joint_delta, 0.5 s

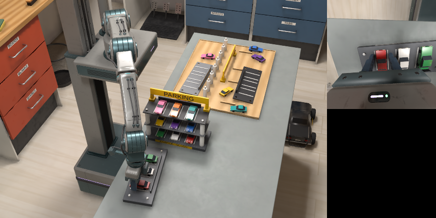R joints 61 71 -3 51 -2 60 -66, 369 -610 857, -8 -1 -100, -11 99 0, 42. Torso joints 589. Base. Camera 801 -1412 2041, -26 69 -67, 95 32 -4

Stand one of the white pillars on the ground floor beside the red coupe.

R483387503618503494513500
